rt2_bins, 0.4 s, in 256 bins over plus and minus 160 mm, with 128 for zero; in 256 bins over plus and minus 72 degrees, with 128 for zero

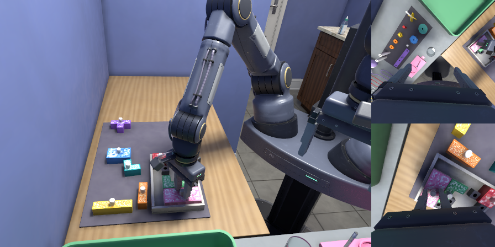R 491 -187 59, 0 0 -100, -9 -100 0, 28. L 430 117 334, 0 0 -100, 0 -100 0, 110. Base. Camera 871 143 627, -62 -55 -56, -70 71 7

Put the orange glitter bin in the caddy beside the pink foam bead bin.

0 136 118 152 128 128 128 189 128 128 128 128 128 128 0 128 128 128
